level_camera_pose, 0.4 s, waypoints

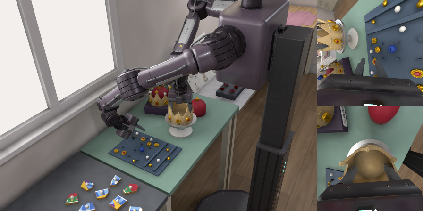R 66 846 1254, -1 100 0, 97 1 -24, 81. L -133 890 1156, 55 74 39, -55 67 -51, 31. Base. Camera 966, -3 54 84, 100 5 0
R517712563499600500597501476081 L467723539555574539445567449031 B500500500

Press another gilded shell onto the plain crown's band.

R517712563499600500597501476082 L454726534533590529407537494031
